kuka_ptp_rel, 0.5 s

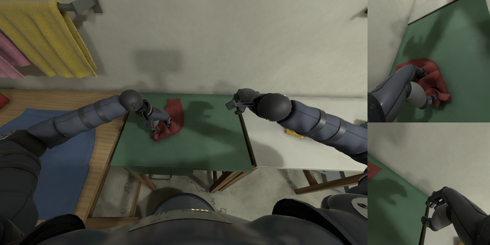R joints 45 66 -51 137 28 -81 69, 490 -255 932, 25 -3 -97, 96 -10 26, 31, tips 15 24 124, 21 70 125, 4 70 125, -12 71 122, -27 73 110. L joints 61 41 -73 111 66 -69 7, 465 88 827, -10 17 -98, -50 84 19, 39, tips 15 -22 124, 21 -73 125, 5 -79 124, -13 -73 121, -27 -75 110. Torso joints 641. Base. Head -3 54. Camera 123 -4 1343, 59 -4 -81, -6 -100 0

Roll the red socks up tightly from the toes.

R: PTP_REL {A1 0.05, A2 -0.08, A3 -0.02, A4 -0.03, A5 0.01, A6 -0.07, A7 -0.03}
R: GRIP(31.3)
L: PTP_REL {A1 3.42, A2 0.79, A3 2.89, A4 2.63, A5 3.87, A6 -3.71, A7 1.23}
L: GRIP(44.4)
L: SET_thumb({thumb_x -0.1, thumb_y 3.8, thumb_z 0.0})
L: SET_index({index_x -0.1, index_y -0.3, index_z 0.1})
L: SET_middle({middle_x -0.5, middle_y 4.0, middle_z 1.0})
L: SET_ring({ring_x 0.0, ring_y -2.8, ring_z 0.0})
L: SET_little({little_x -0.1, little_y -4.1, little_z 0.0})
